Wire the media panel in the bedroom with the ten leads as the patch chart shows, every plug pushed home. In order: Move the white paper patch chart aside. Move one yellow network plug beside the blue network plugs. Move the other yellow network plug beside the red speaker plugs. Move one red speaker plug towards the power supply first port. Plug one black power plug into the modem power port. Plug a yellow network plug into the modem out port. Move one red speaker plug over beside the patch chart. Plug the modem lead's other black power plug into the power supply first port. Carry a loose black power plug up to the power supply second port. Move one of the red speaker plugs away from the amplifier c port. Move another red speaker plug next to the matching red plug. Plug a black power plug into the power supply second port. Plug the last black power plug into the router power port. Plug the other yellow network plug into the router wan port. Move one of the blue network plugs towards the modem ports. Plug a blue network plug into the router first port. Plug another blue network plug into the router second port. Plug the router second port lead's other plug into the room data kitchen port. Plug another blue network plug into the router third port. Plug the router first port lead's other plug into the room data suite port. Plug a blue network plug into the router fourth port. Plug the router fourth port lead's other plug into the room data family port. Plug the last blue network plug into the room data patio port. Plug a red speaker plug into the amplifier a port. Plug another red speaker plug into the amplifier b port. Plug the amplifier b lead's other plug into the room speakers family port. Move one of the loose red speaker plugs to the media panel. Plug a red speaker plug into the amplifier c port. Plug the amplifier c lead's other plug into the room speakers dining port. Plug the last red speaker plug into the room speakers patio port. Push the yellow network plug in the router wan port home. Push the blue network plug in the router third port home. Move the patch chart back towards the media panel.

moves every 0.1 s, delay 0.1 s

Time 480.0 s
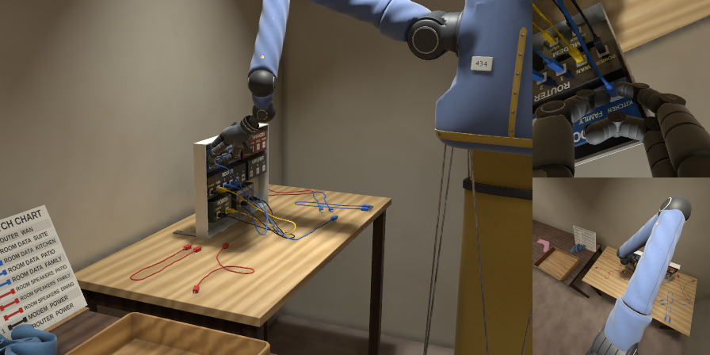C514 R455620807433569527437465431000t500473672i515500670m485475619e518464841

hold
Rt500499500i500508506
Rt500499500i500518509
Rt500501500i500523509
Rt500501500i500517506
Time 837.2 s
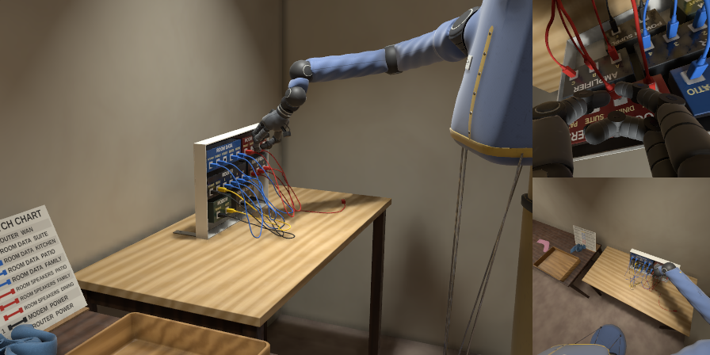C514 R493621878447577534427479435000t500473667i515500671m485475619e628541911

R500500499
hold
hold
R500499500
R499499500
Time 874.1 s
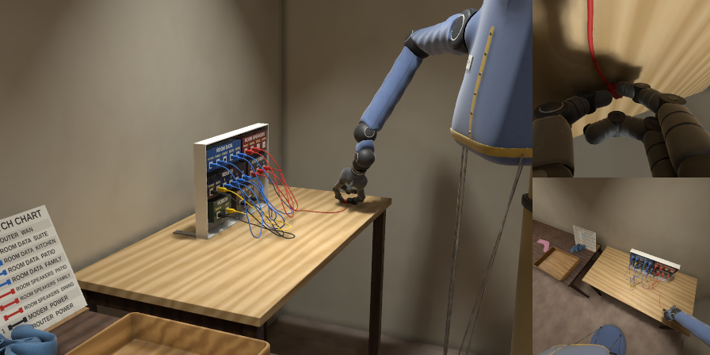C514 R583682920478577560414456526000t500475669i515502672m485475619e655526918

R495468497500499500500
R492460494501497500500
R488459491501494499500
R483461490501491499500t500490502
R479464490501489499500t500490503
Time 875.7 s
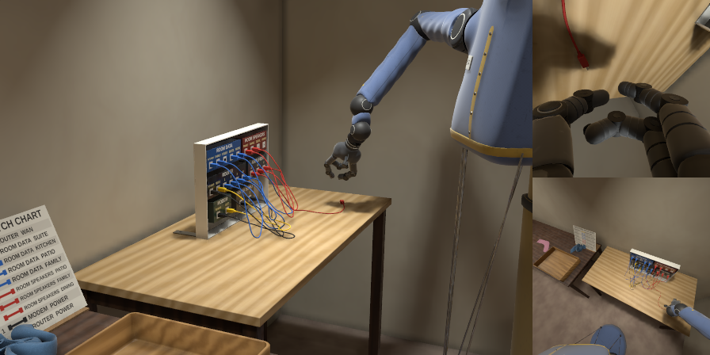C514 R572656915470577557410458509000t500471670i515507674m485475619e660508919

hold
hold
hold
R507508501500502500500
R513519504499504501500
R518530507498506501500
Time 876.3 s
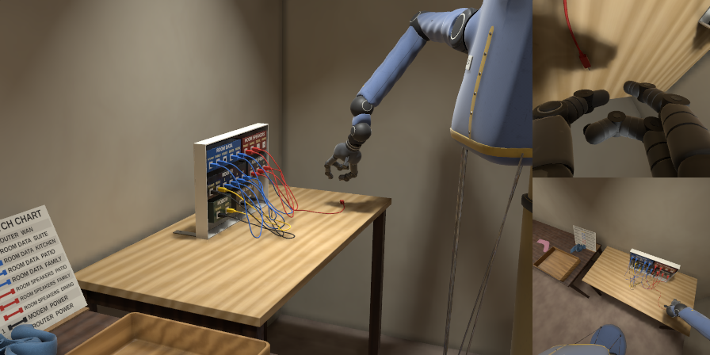C514 R574660916471577557410457512000t500471670i515512678m485475619e659510919

R520536508498506501500
R516535505499504501500
R510531502500502501500
R504522500
R502514498
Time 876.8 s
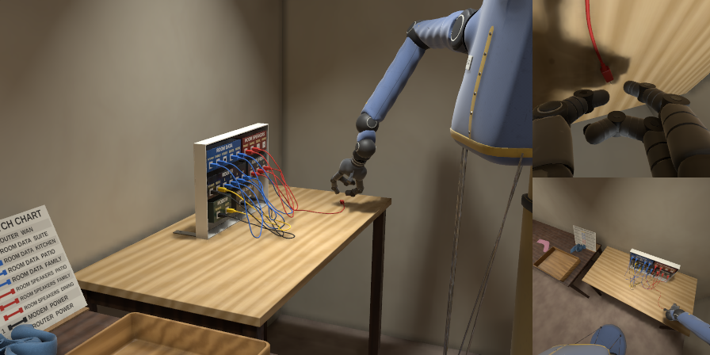C514 R580675919473577558412456518000t500471670i515512678m485475619e657517918

R501507498
R501502499
hold
hold
R501504499500501500500
R501509498
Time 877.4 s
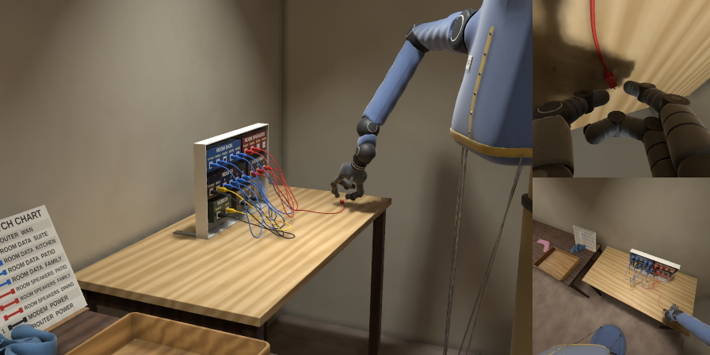C514 R581678919473577558412456518000t500471670i515512678m485475619e656521918

R500511498500501500500
R500511499
R501508499
R501505499
Rt500501498
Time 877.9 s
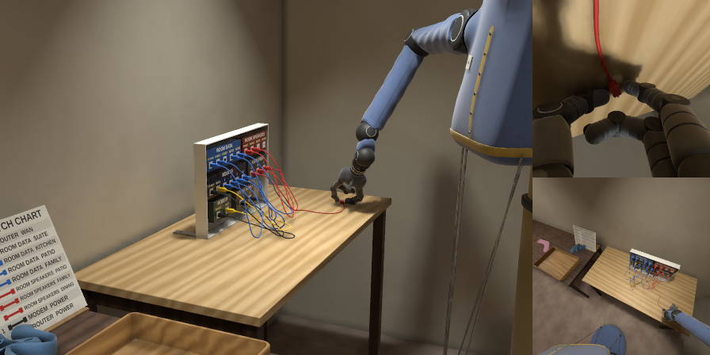C514 R581683919474577558412456519000t500472670i515512678m485475619e655525918

Rt500500496
Rt500497496
Rt500497496
Rt500499501
R502500499t500502502
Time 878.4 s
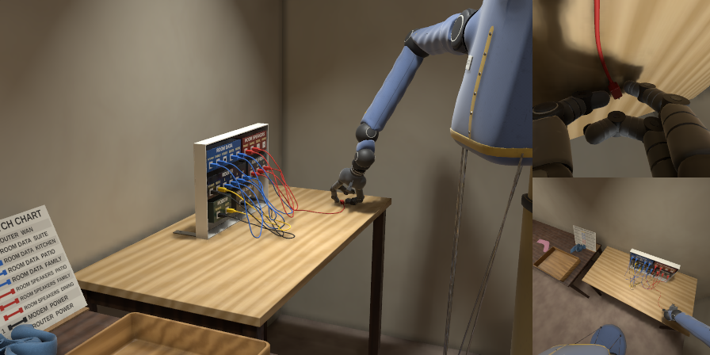C514 R580683918474577558412456519000t500471665i515512678m485475619e655525918

Rt500501504
Rt500503503
Rt500503501
Rt500504499
Rt500502497
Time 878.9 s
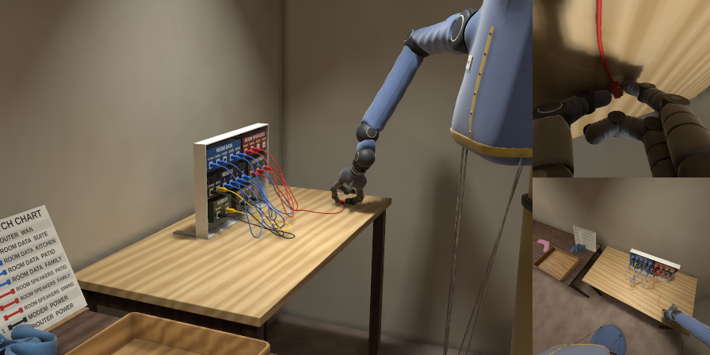C514 R581683918474577558412456519000t500476668i515512678m485475619e655525918

Rt500500497
R501500499t500496501
Rt500495503
R501501500t500496504
R501501500500499500500
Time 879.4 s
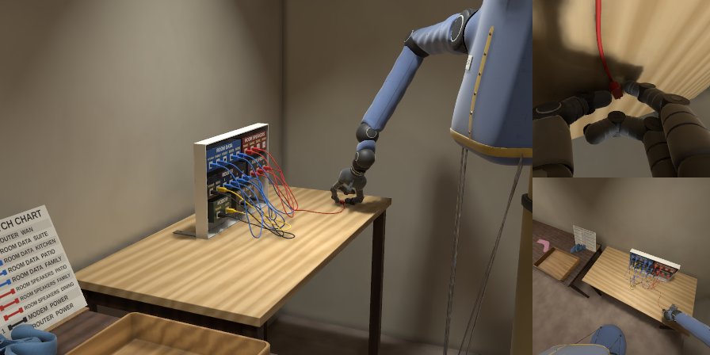C514 R580683919474577558412456519000t500475667i515512678m485475619e655525918

Rt500497501
Rt500497499
Rt500497497
Rt500497496
Rt500498499i500485491
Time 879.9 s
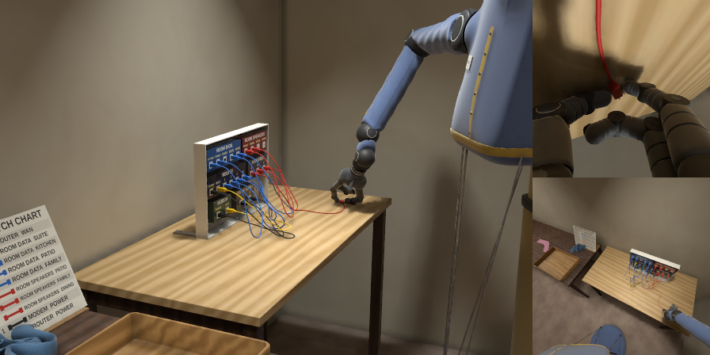C514 R580684919474578558412457519000t500474665i515512678m485475619e655525918

Rt500501500i500478488
Rt500504501
Rt500506502
Rt500509501
Rt500511500
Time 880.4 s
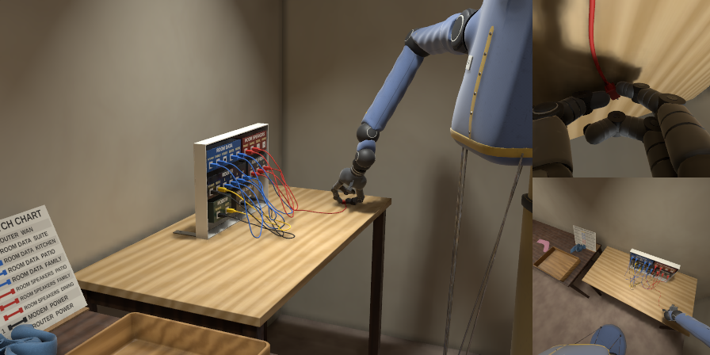C514 R581684919474577558412456519000t500473666i515501672m485475619e655525918

Rt500511499
hold
hold
hold
hold
R500500500
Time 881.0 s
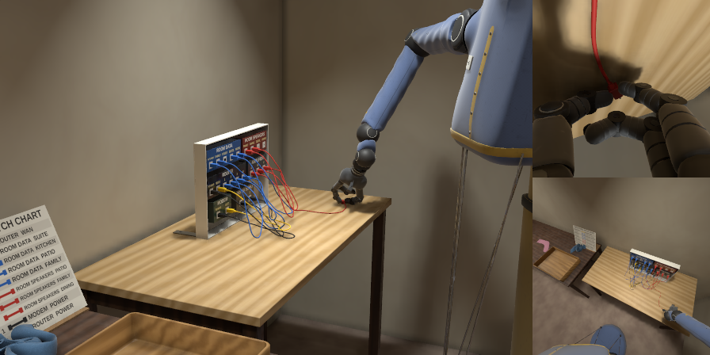C514 R581684919474578558412457518000t500477668i515504673m485475619e655525918

hold
hold
hold
Rt500502501i500490492
Rt500504499i500484489
Rt500507496
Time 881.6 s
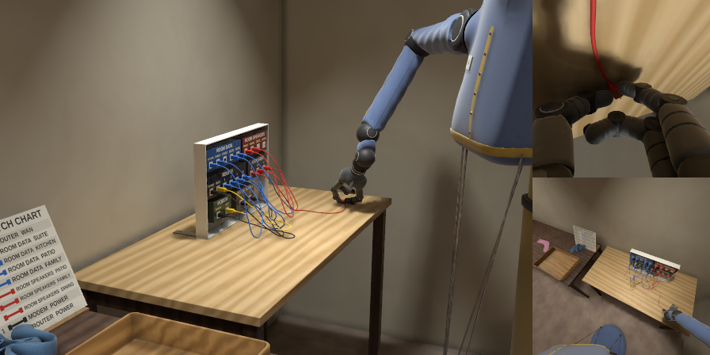C514 R581683919474578558412457518000t500477668i515505673m485475619e655525918

Rt500510494i500485490
hold
Rt500512493i500485491
Rt500513493
hold
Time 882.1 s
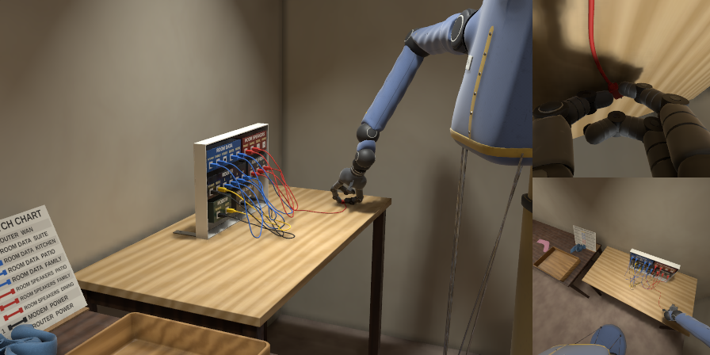C514 R580684919474577558412456518000t500477666i515505672m485475619e655525918

hold
Rt500501503i500514507
Rt500504502i500519508
Rt500505501i500522508
Rt500501501i500510503
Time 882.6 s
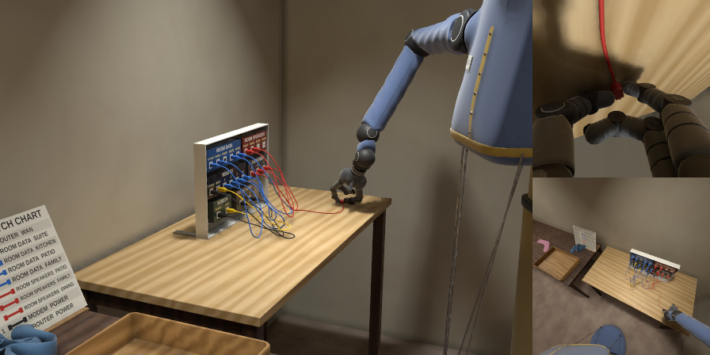C514 R581684919474577558412456518000t500480668i515519678m485475619e655525918

Rt500497501i500495498
Rt500495502i500489496
Ri500490497
Ri500494499
Rt500499498
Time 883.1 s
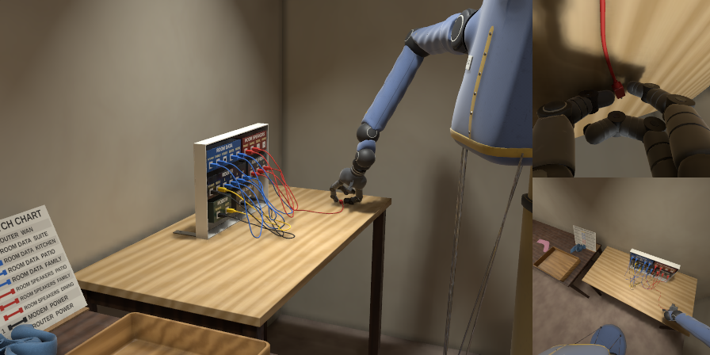C514 R580683919474577558412456518000t500479669i515516677m485475619e655525918

Rt500499496
Rt500498496
Rt500500499
Rt500500503i500499501
R501496499
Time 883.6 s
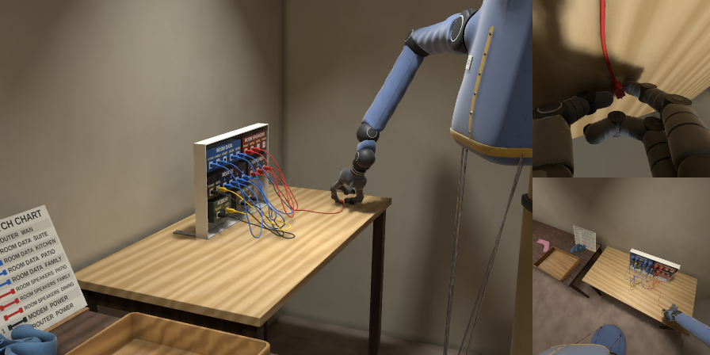C514 R581684919474577558412456518000t500477666i515513677m485475619e655525918

R500493499t500500503
R500491499
R501492499t500499501
hold
hold
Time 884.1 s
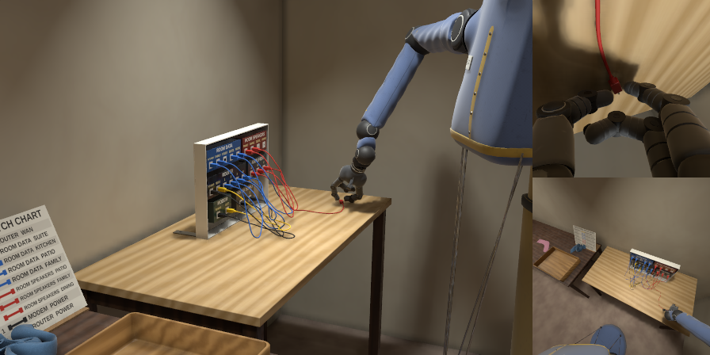C514 R581680919474577558412456518000t500477670i515512678m485475619e656523918

hold
hold
Rt500494501
hold
hold
hold
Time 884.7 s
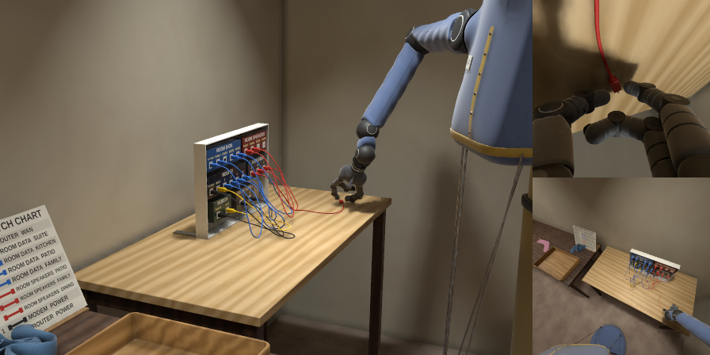C514 R580680919474577558412456518000t500471671i515512678m485475619e656522918

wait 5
R499503499
R498507500
R499507500
R500505499
Rt500501499
